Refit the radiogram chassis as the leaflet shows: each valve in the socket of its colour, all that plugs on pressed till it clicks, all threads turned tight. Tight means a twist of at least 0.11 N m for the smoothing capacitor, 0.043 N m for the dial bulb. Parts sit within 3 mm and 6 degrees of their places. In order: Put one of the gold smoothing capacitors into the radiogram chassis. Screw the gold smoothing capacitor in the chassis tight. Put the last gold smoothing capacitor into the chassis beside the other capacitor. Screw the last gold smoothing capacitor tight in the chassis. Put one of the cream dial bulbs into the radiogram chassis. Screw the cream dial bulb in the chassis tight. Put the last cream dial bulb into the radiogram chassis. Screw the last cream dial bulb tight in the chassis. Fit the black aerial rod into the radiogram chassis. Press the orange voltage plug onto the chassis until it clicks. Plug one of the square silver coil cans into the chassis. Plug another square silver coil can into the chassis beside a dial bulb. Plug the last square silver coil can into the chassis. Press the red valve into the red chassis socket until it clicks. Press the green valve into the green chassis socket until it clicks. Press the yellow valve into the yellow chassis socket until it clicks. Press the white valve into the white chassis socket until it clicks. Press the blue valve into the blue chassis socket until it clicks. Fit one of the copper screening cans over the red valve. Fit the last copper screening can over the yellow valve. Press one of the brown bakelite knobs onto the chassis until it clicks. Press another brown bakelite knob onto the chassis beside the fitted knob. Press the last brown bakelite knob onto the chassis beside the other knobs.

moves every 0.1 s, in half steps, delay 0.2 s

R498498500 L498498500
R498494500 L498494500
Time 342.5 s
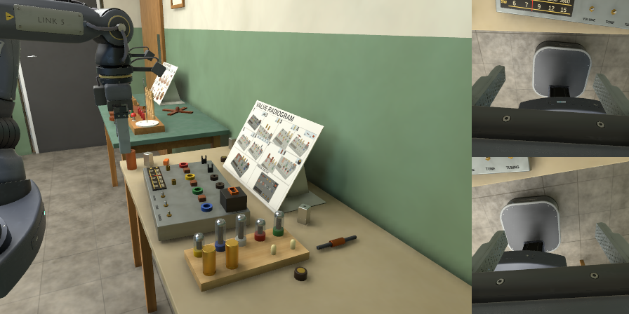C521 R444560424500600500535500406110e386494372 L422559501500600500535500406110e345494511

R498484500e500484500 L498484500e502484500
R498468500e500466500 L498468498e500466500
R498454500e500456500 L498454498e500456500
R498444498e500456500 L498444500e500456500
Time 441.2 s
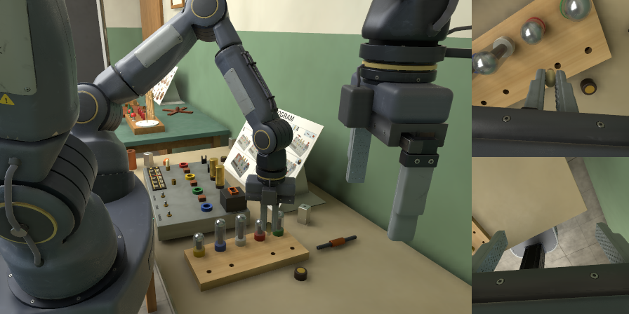C521 R540545328500600500500500400110e464468315 L525615426501600500598500482012e485492460

L418482594500404502500
L420496592500404500500
L418500592500404500500
L418502590500406502500e458472488
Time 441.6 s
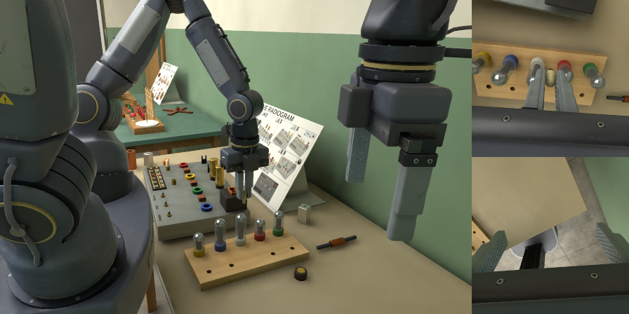C521 R540545328500600500500500400110e465468315 L508602445500600500587500550012e468479466

L418504590502406502500e470474470
L420504592502404500500e482482472
L420506592502404500500e490492484
L418508594502404502500e500498494
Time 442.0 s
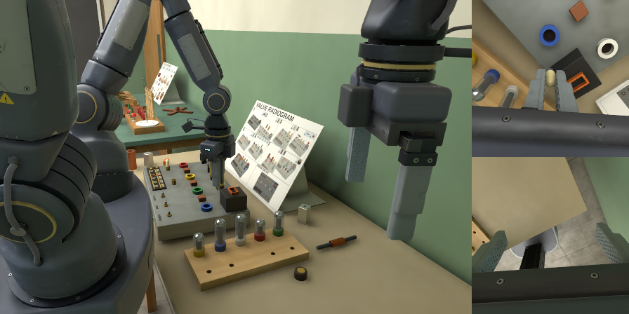C521 R540545328500600500500500400110e465468315 L493602462500600499542501591012e458473465

L418510592502404502500e500504512
L418510594502404500500e502508526
L418510592500404500500
L422512588500408502500
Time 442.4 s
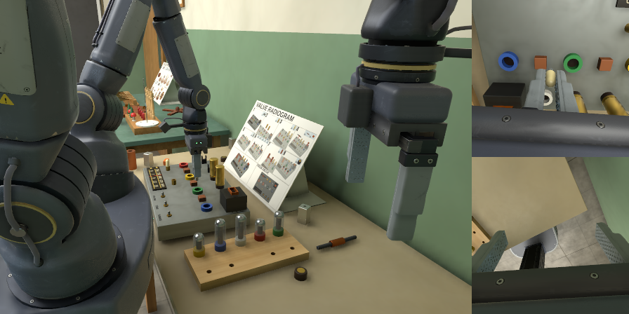C521 R540545328500600500500500400110e465468315 L474604483500600499465500594012e456472464

L428518582500414502500e510526546
L448532558502440500500e518534550
L472542530502468500500e516534550
L488530510
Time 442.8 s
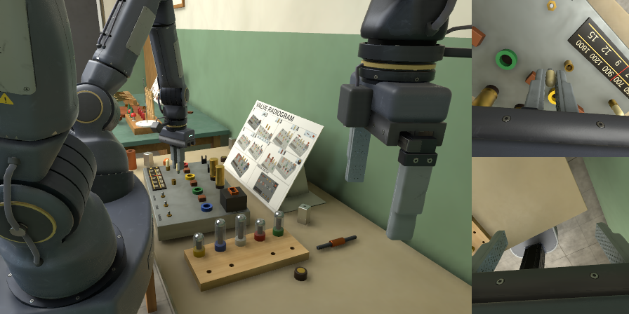C521 R540545328500600500500500400110e465468315 L458607502500600499414500551012e456475474

hold
L498498498500500500500
hold
hold
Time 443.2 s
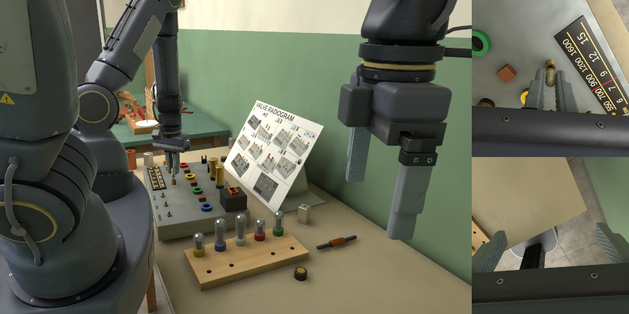C521 R540545328500600500500500400110e465468315 L455613506500600500408500538012e458480481

hold
hold
L500500498
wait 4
L498502500
L498504500
L498508500
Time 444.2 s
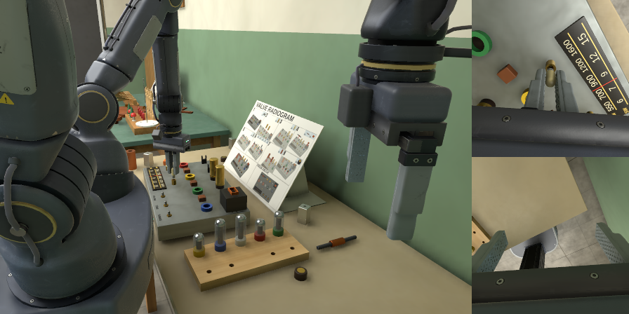C521 R540545328500600500500500400110e465468315 L455613506500600500407500538012e458480481

L498510498
L498512498
L498510500
L498510500
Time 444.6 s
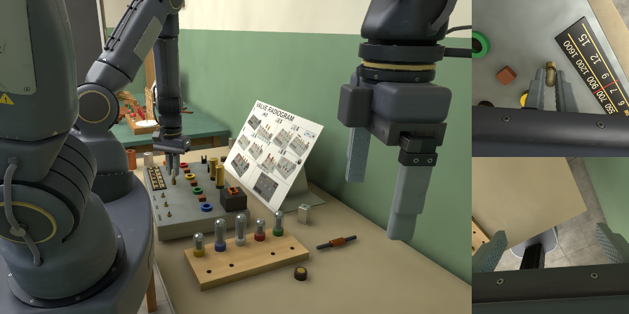C521 R540545328500600500500500400110e465468315 L455615506499600500407500538012e458481482

L498498500
hold
hold
hold
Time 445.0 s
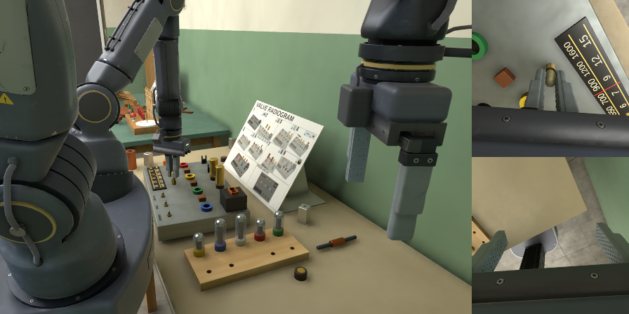C521 R540545328500600500500500400110e465468315 L455616506500600500407500538012e458482484

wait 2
L500498498500508500500
L500500498500548500500
L500500498500590498500
L498500498500614498500
L498500500500620500500
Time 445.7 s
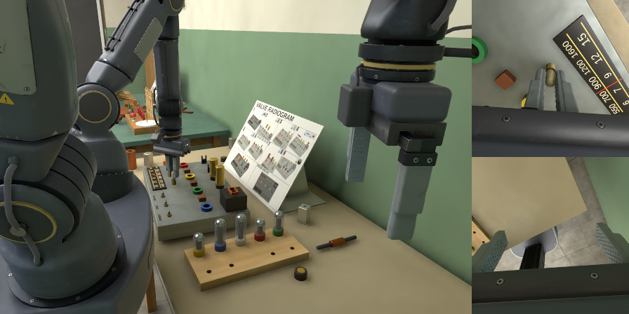C521 R540545328500600500500500400110e465468315 L455616506499600500410500543012e458482484

L498500500500620500500
L500500500500616500500
L500500500500616498500
L500500500498616500500
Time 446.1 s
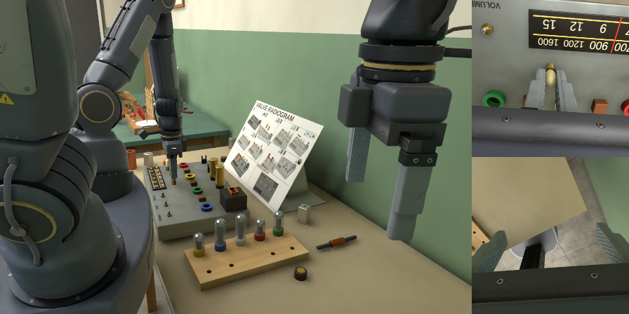C521 R540545328500600500500500400110e465468315 L455616506500600500480500598012e451481487

L500500500500616500500
L500500500500616498500e468502516
L500500500500618498500
L498500500500614500500
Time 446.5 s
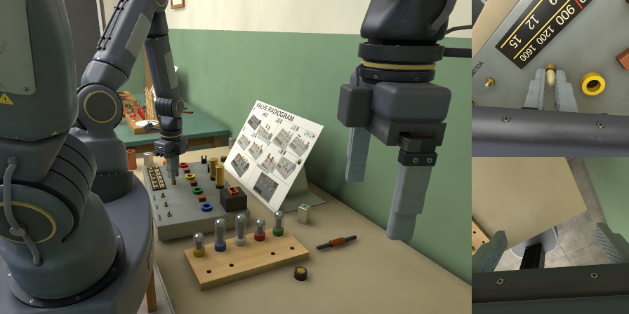C521 R540545328500600500500500400110e465468315 L455616506499600500560500580012e447481490

L500500500500618500500
L500500500500616500500
L500500500500616500500
L500500500500618498500e466506518
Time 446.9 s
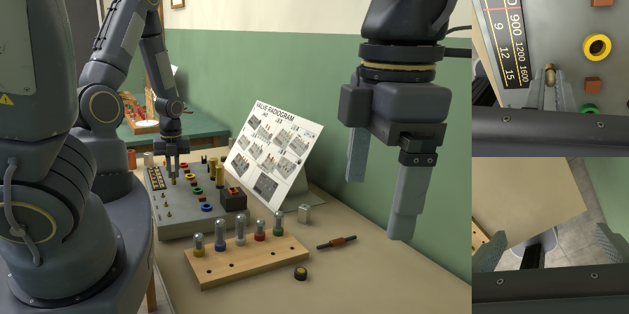C521 R540545328500600500500500400110e465468316 L455616506500600500600500507012e441482493

L500500500500616498500
L500500500500614500500
L500500500500618500500
L500500500500620500500
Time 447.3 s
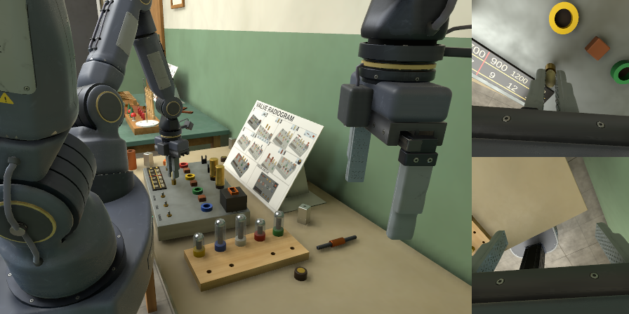C521 R540545328500600500500500400110e465468316 L455616506500600500578500438012e434483496

L500500500500618500500
L500500500500618500500
L500500500500618498500
L500500500500616498500e470512512
